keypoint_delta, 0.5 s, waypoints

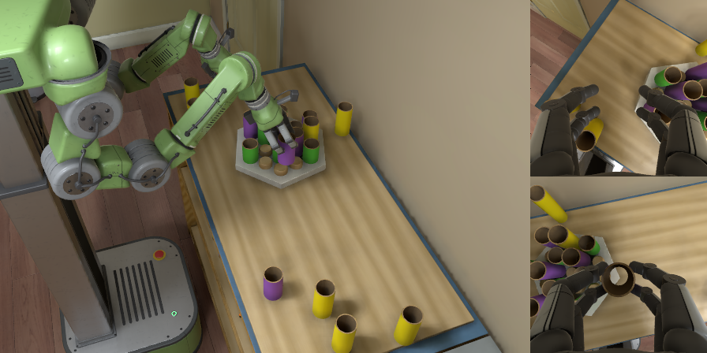R 52 969 1017, 44 90 5, 14 -1 -99, 28, tips 19 -22 146, 18 23 146, -18 22 146, -18 -23 146. L -105 982 1295, 29 89 36, 78 0 -63, 56, tips 19 36 146, 18 -36 146, -18 -36 146, -18 36 146. Base. Camera 1165, 0 74 68, 100 0 0

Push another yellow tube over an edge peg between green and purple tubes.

R457503593477500519496500556t500509497i500486496m500486495r500514496 L404520557477498555438498496t500500500i500500500m500500500r500500500 B500500500
